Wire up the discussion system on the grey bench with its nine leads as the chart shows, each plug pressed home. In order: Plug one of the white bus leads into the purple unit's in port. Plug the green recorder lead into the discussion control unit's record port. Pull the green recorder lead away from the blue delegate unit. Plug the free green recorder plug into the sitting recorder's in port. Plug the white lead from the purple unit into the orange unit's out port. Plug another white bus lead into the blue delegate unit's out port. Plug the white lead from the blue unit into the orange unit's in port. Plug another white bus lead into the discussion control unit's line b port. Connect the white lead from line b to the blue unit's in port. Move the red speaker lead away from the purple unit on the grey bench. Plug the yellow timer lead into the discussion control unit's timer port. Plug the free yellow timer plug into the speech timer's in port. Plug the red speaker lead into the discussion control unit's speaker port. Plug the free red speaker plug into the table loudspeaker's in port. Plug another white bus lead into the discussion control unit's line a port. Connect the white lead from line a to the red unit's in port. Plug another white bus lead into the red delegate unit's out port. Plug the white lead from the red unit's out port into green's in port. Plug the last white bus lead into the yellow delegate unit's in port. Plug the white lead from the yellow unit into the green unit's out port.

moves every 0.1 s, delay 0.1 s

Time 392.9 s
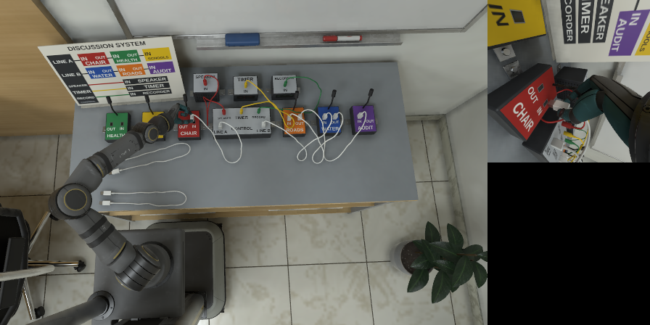C577 R452802364569572501498500600005t513527604i513551606m506538555e387730277

hold
R502500500
hold
R501500500
hold
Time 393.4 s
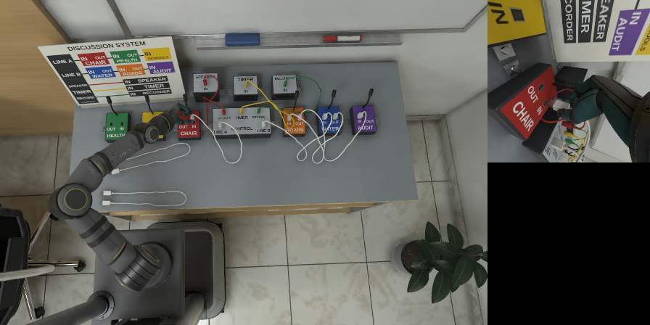C577 R453802364569572501498500600005t513527604i513551606m506538555e387730277

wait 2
R500502499501499498500
R500504499501499496500
R500506499501499496500
R501505500
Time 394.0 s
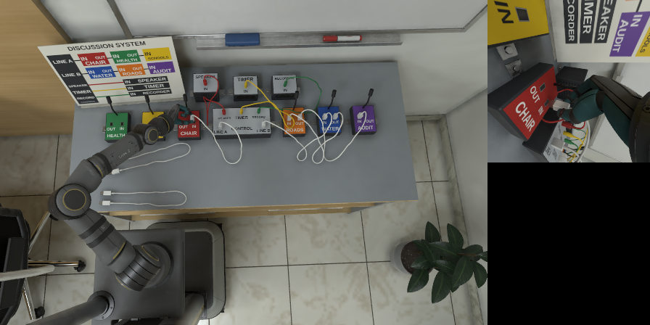C577 R453803363571570503497500600005t513527604i513551606m506538555e386731277

hold
R502502501
R502501501
R502501501
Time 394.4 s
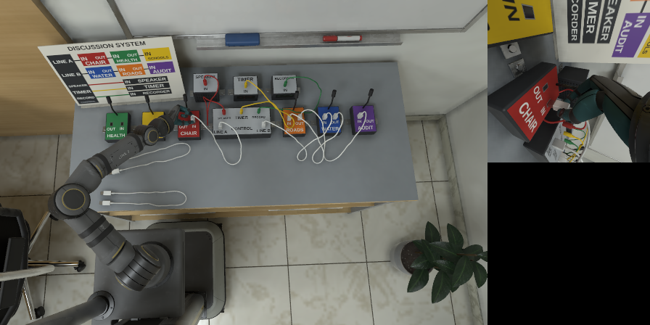C577 R453804363572569503497499600005t513527604i513551606m506538555e385733277

R501502500
R501503500
R501503500
hold
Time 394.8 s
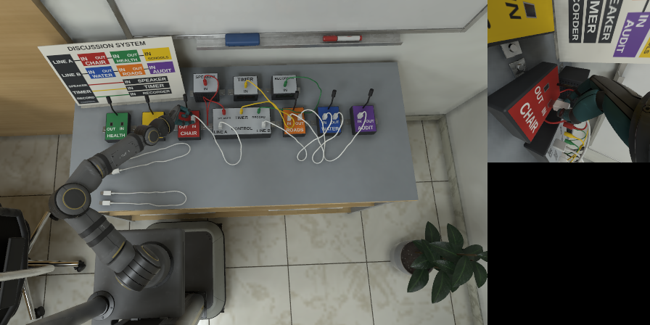C577 R453805364572569503497499600005t513527604i513551606m506538555e385733277

Ri501492498m500499501
Rt501509498i501491498
Rt501510497i502490497m500500499
Rt502512497i502487496
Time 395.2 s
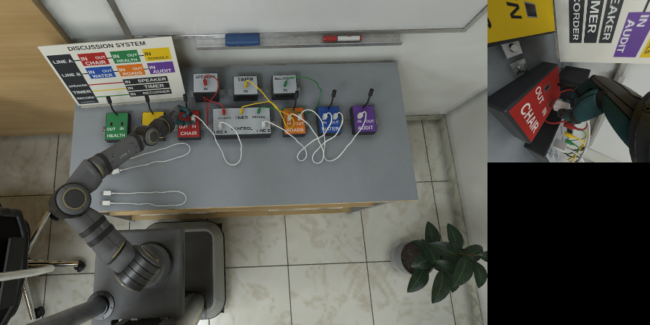C577 R453805364572569503497499600004t512527604i513551606m506537555e385734278

R501503500t502513496i502486495m500501498
R500504500t502514496i502485495
R500506500
R500506500499501500500
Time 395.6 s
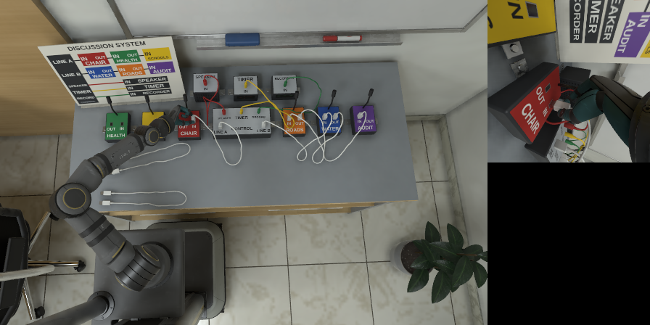C577 R453805364572569503497499600004t512528604i513551606m506538553e385734278

R501506499
hold
hold
hold
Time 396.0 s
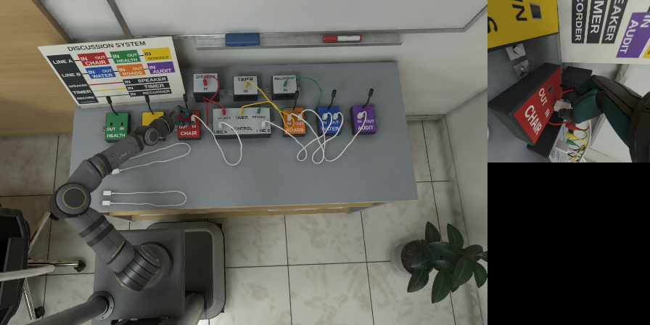C577 R453806364572569502497499600004t511528604i513551606m506538553e385735278

R502503500500500501500t504517494i503482493
R502501500499500506500t506527488i506472486
R502500499499500511500t507533482i508466480
R503499499499500515500t507534482
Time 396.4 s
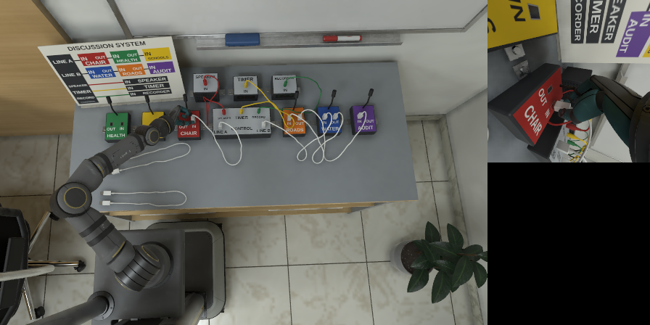C577 R453806364570572502497500600003t512528604i513550606m506538553e386734278

R503500499500500517500i508465479
R503500499499500517500t507533482
R503500499499500517500
R502502498499500512500
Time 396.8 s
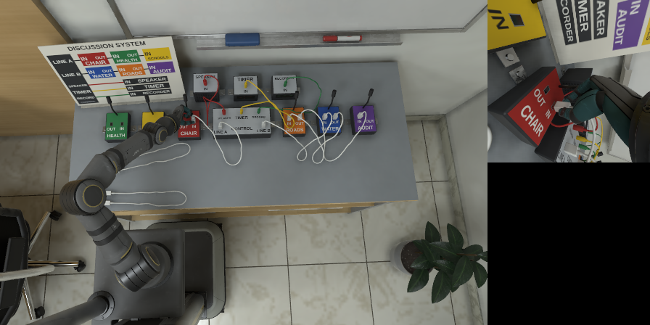C577 R453806363555583502497500600003t512529604i513551606m506538553e399722279

R501504497
R499507496
R499509496
R500512497
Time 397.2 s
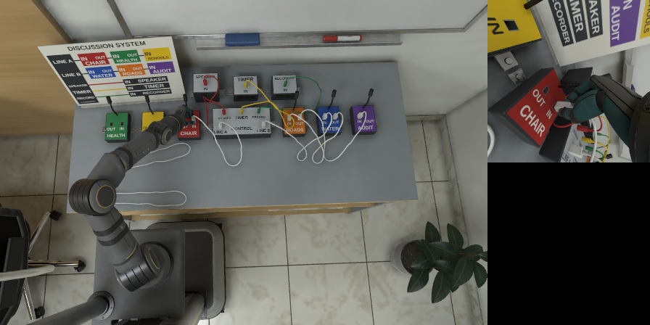C577 R453806363549587502497499600003t512529604i513551606m506538553e407718279

R500513497
R500514498
R500513498
R501513498
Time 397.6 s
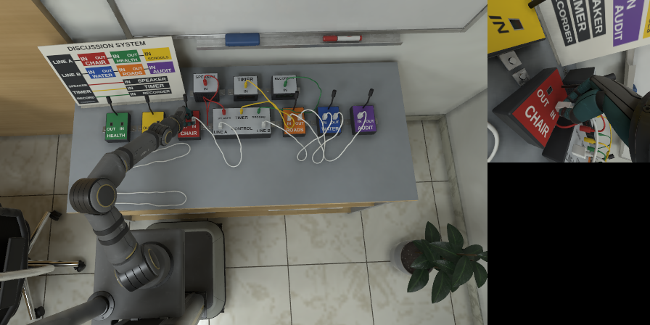C577 R453808363549587503497499600002t511530604i513551606m506538553e407718280

Rt506532482i508464478
hold
R501509498
hold
hold
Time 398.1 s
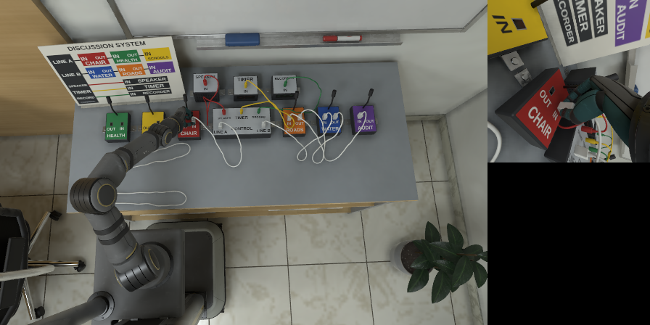C577 R453809363549587503497498600002t509530603i513551606m506538553e407719280

R501500501500500500500
hold
R501501501
hold
hold
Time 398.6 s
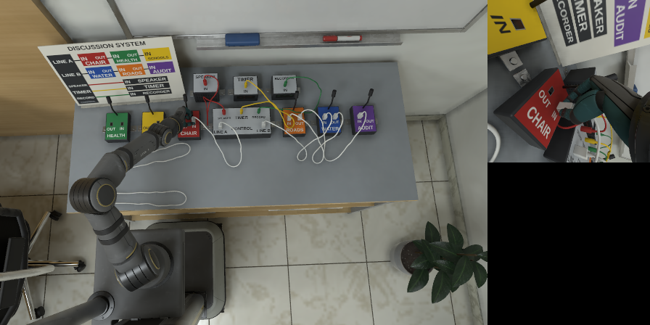C577 R453808363549587503497498600003t510529604i513551606m506538553e407719280

R501500500500500500500
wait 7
Rt504524489i505473487
Rt501507498i501492498
Rt500499500i500501500
Rt500499500i500501500
Rt500499500i500501500
Rt500498500i499502500
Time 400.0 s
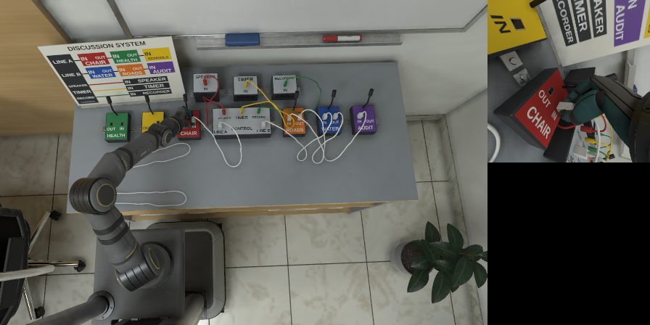C577 R453809363549587503498498600007t510527604i513553606m506538553e407719280

Rt501494500i500506499m500500502
Rt502492500i500507499m500499503
Rt502495500i500504499m500497504
R500499500m500500505
R500499501t501500501m499500505
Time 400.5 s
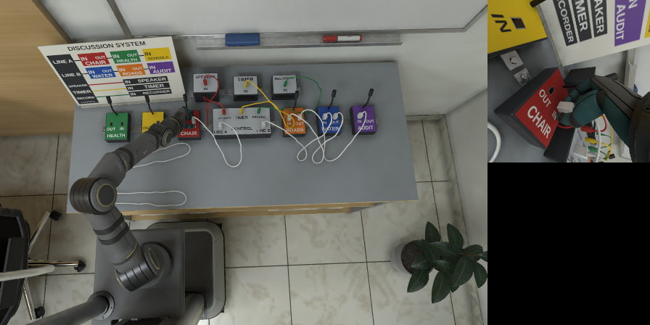C577 R453809363549587503497498600015t511520604i513558605m506537556e407719280

Rm499501504
R499498500m500500502
R496490499m500500502
R491479498499500502500i500502500
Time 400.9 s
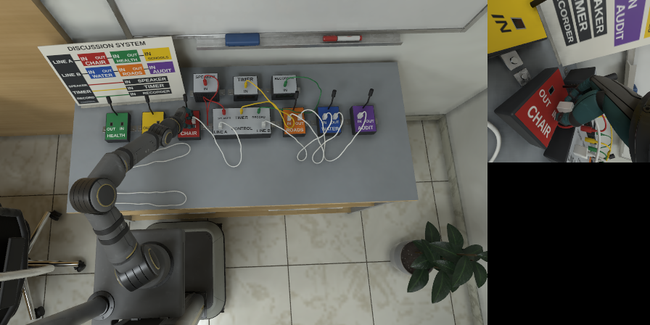C577 R453809363549587503497498600015t512520605i513557605m505537561e407718280

R483469494496499509500
R476465489492498517500
R469467484490497524500i500499500
R464473480489496527500
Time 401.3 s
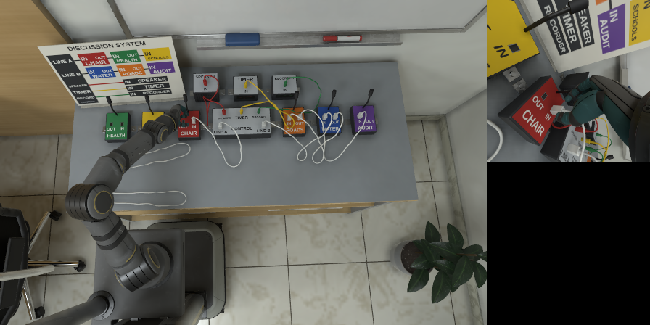C577 R448800361541591500497501600016t512520605i513559605m505536562e408712274

R460481477489496529500
R457489475490496530500
R455496473491497531500
R455502472492497531500
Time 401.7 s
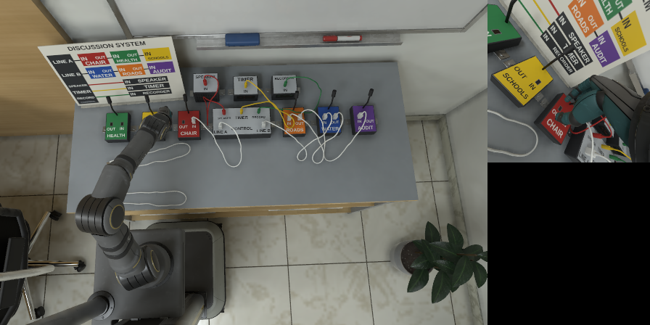C577 R433793353510599489490512599015t512520605i513559605m505536562e419705266

R455507471493498531500
R454511471495498532500
R454515470497497532500e509501502
R455520470499497532500e508505509
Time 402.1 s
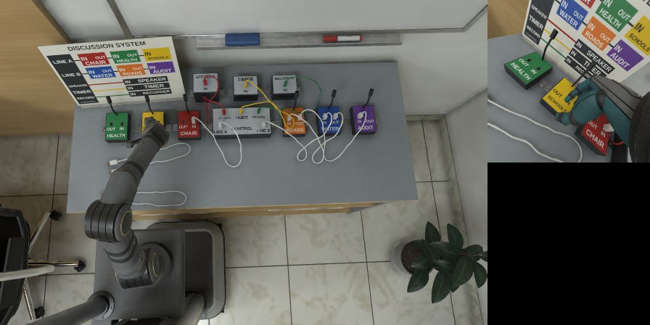C577 R416794343475595481482515597015t512520605i513559605m505536562e424703263

R456525472500496532500e507510518
R459529475501497531500
R467529480502497527500
R476526486502498521500
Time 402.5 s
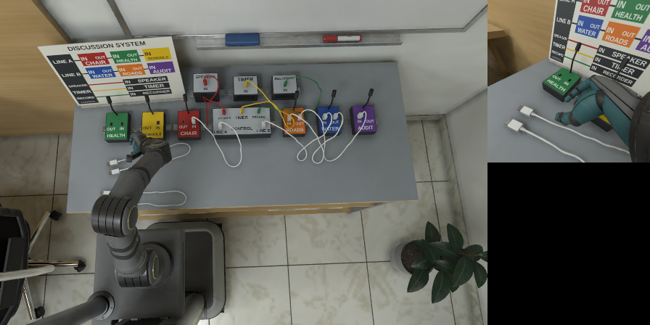C577 R400802332443579478473508596015t512520605i513559605m505536562e426705268

R486520491502499513500
R493513496
R497507498
hold
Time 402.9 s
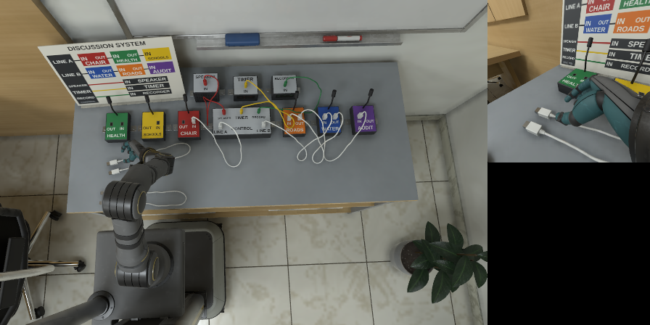C577 R393809328429567478471500596015t512520605i513559605m505536562e429711276

hold
hold
R495504498
R489509496500501500500
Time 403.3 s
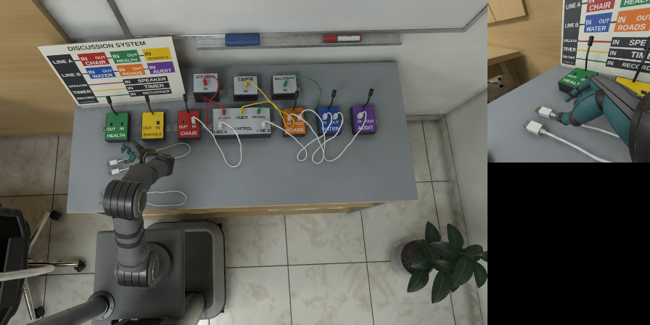C577 R392810328429567478471500596015t512520605i513559605m505536562e429712277

R482515493500502501500
R478518492500503501500
R480518493
R484515495
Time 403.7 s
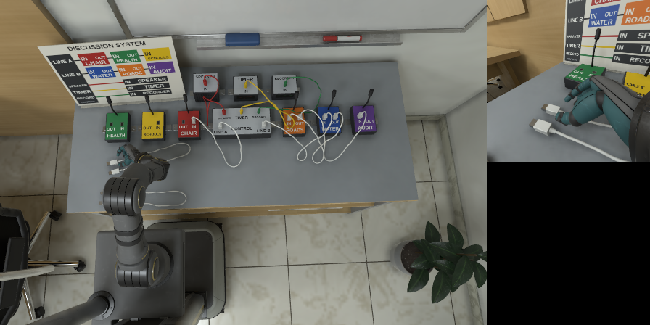C577 R386815326428566480473500596015t512520605i513559605m505536562e427714279

R490511496
R494507498
hold
hold
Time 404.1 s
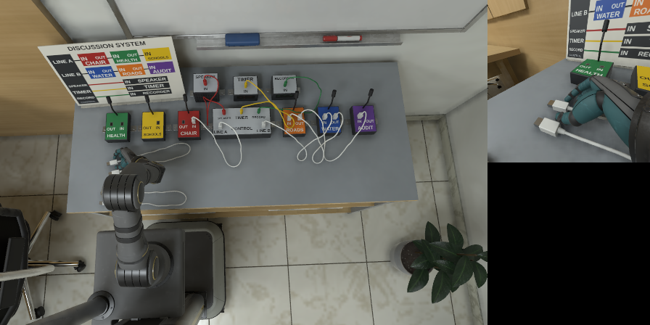C577 R382818325428566480474500596015t513520605i513559605m505536562e426716282

hold
Rt500506499i500496500
hold
Ri500495500
Rt499504500i500495500
Ri500495500
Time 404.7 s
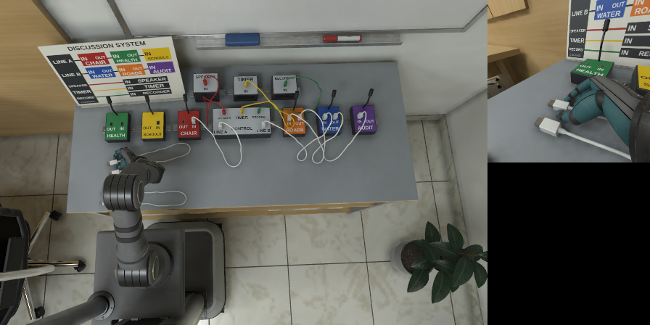C577 R382819325428566480473500596009t513525604i513555605m505536562e426717282

Rt499503500i500495500
Rt499501499i500498499
Rt500505498i501494498m500500499
Rt501510497i502490496m500500497
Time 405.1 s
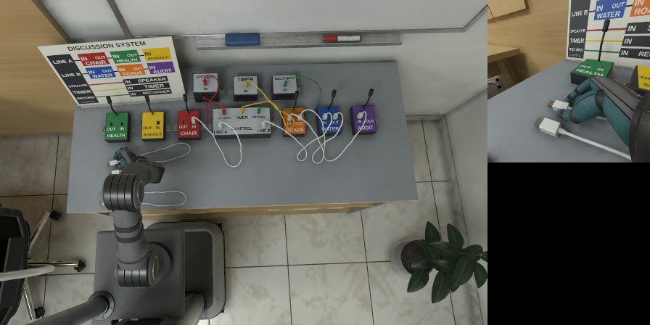C577 R382819325428566480473500596006t513526604i513552606m505536562e426717282

Rt500506498i501494498
Rt500504499i500496499m500500497
Rm500500497
hold
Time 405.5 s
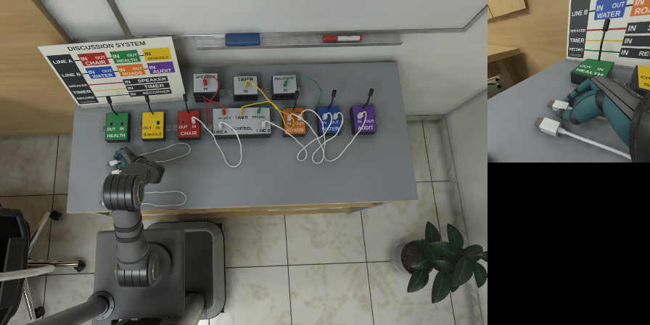C577 R382819325428566480473500596005t513526604i513551605m505537560e426717282

Rm500500497
hold
hold
R503490503
R506479507500500498500
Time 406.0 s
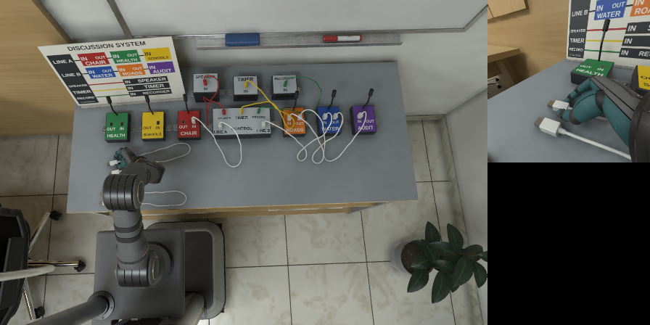C577 R382819325428566480473500596005t513526604i513551605m505537556e426717282

R512468515501501489500
R518464522502502480500
R523463528504503473500
R527465531504504470500t500505499
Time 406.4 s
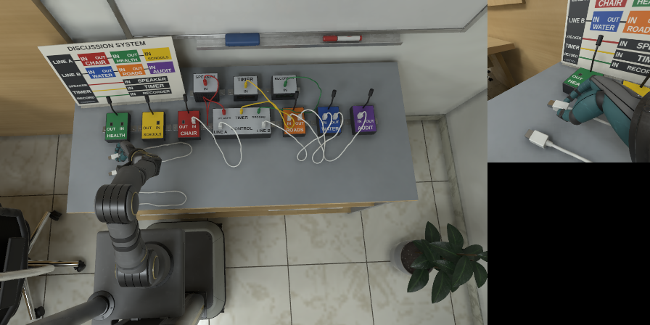C577 R387809330438576482475502597005t513526604i513551605m505537556e425709274

R530468532505504469500t500507498i501494498m500500499
R532471533505504469500t500508498i501492498m500501498
R534475533505504469500t501509498i502491497
R536478532504504469500t501510497i502490497m500501498
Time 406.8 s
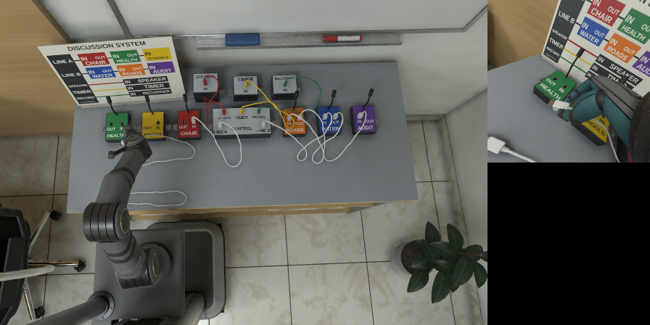C577 R398798341469594489480505598005t513527604i513551605m505537554e422703263

R538482531504504469500t502511497i502489496
R540485530504504469500
R542490528504504468500t501511497
R544494526504504468500
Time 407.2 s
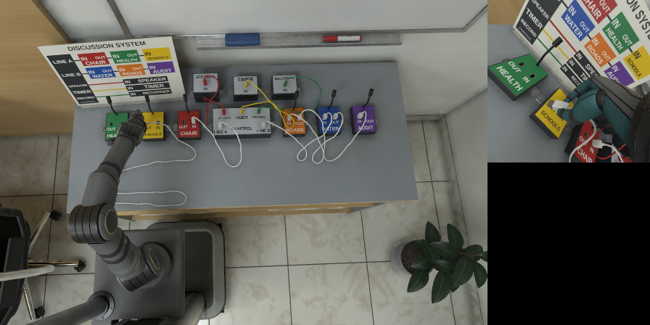C577 R412792353504600495487505599005t514527604i514551605m505538553e415703262

R546499522504504468500e455522513
R547505519504504468500
R547512515504504468500
R545519512504504469500
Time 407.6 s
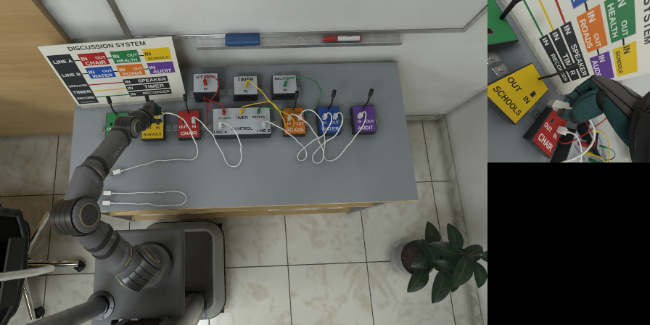C577 R429792361540592499494504600005t513527604i514551605m505538553e401710266

R537524507504503474500
R527525503503502480500
R516521500501501488500
R508516499t501509497i501492497
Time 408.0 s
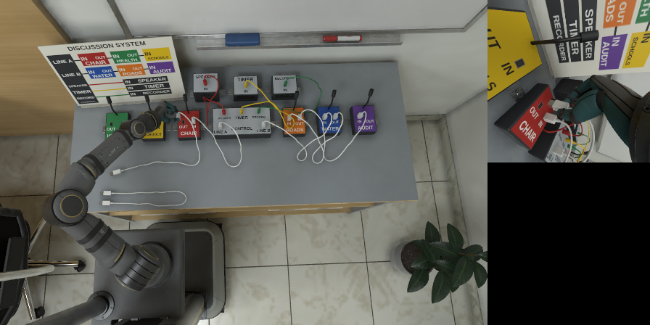C577 R441799363564576501498500600005t513527604i514551605m505538553e387724272

R504508499500501498500t501505499i500495499
R502504499t501504499i500496499m500499501
hold
Rt500504499m500499502
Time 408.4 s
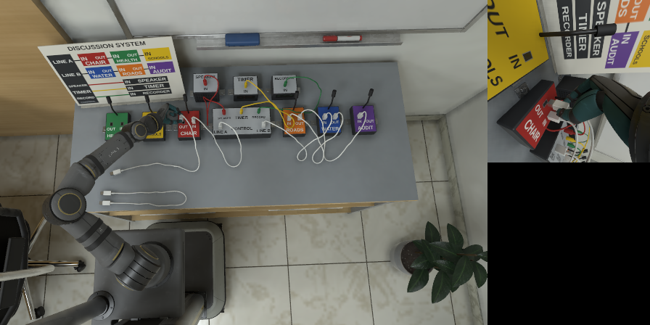C577 R443802363567574501498500600005t514527604i513551605m505537553e384729273

hold
hold
R500501499500500498500
R500502498500499496500
R500504498500499494500
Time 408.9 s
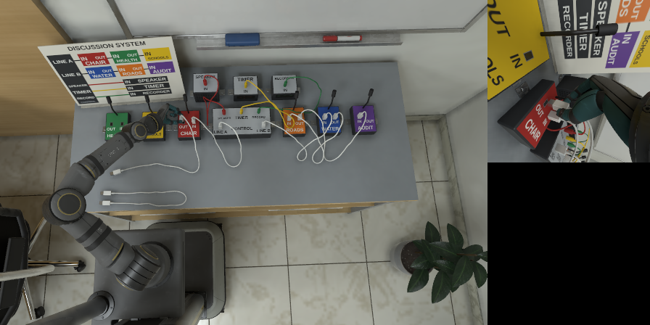C577 R443802363568573501498500600005t514527604i513551605m505537555e384730273

R500504498500499494500
R501504499
R501503500
R502503501
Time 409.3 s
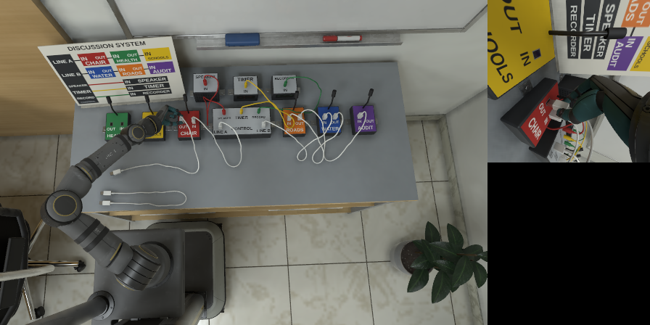C577 R443803362572569502497500600005t514527604i513551605m505537555e380734273

hold
hold
R502501500
R502502500
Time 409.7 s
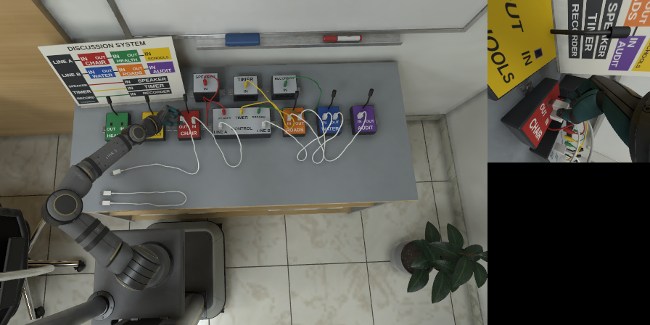C577 R443804363572569502497500600005t514527604i513551605m505537555e380735273

R501503500
R500503500
hold
Rt500506498i501494498
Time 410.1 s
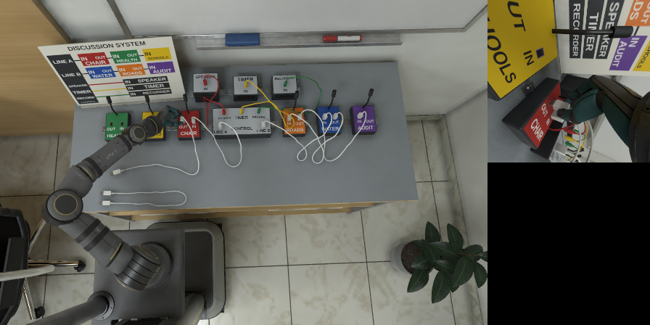C577 R443805363572569502497500600005t513527604i513551605m505537555e380735273

Rt500507498i501493498m500501500
Rt500508498i501492498m500501499
Rt501510497i502490497
R501502500t502511497i502488496m500500499
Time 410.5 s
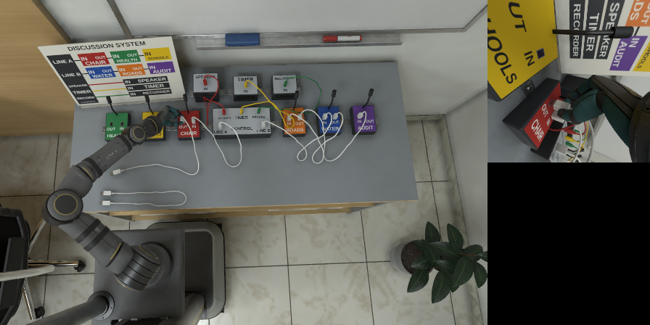C577 R443805363572569502497500600005t512527604i513551605m505538554e380735273

R501504501m500500499
R501506501t502512497i502487496
R501507501t502512496
hold
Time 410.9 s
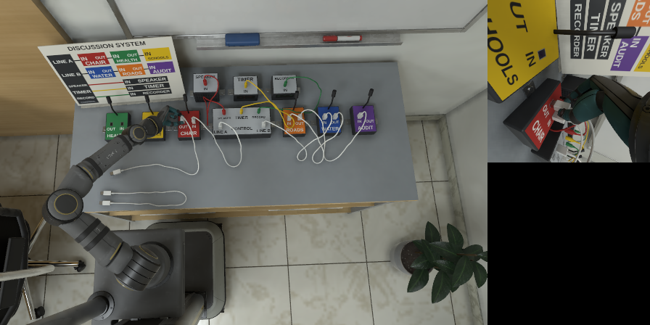C577 R443806363572569502497500600004t512528604i513551605m505538553e380736274

hold
hold
R501502500499500501500t504515495i503484494
R502501500499500506500t505525489i505474487m500500501
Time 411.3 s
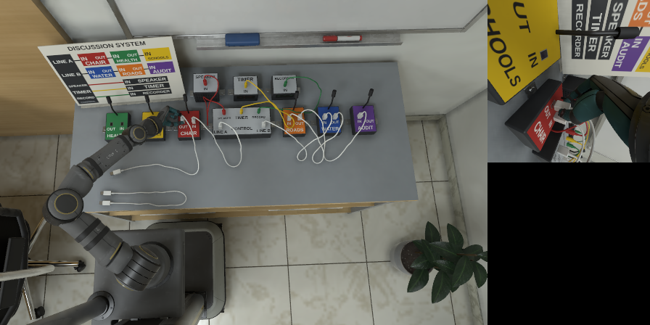C577 R443806363572569502497500600004t511528604i513551605m505538553e380737274

R502500500499500511500t507532483i507468481
R503499500500500515500m500500499
R503499500500500517500i507468481m500500499
R503500500499500517500
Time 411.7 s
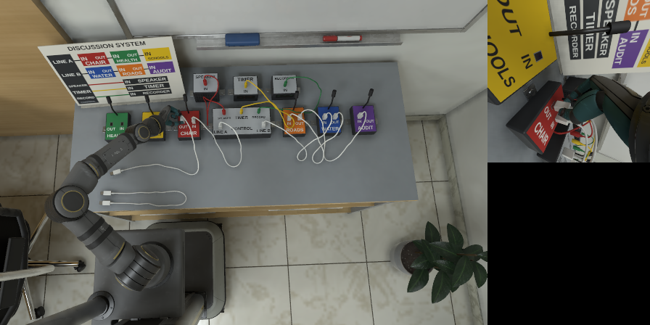C577 R443806363563577502497500600003t512529604i513551605m505538553e385730275

R503500500499500517500
R502502499499499512500
R501504497
R500507496
